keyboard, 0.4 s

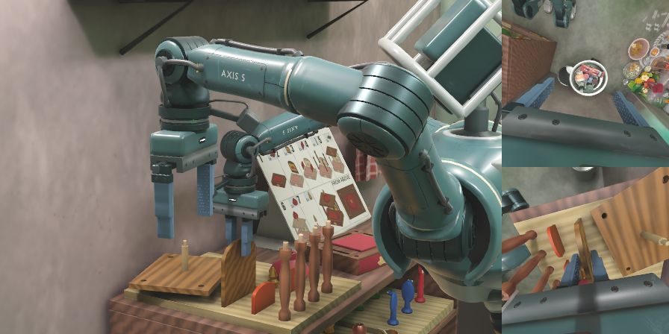R -22 499 1620, -1 100 1, -85 -1 53, 22. L -85 290 1082, 0 100 0, -36 0 -93, 110. Base. Camera 1403, 0 20 98, 100 0 0

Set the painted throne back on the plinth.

R> f2 x22
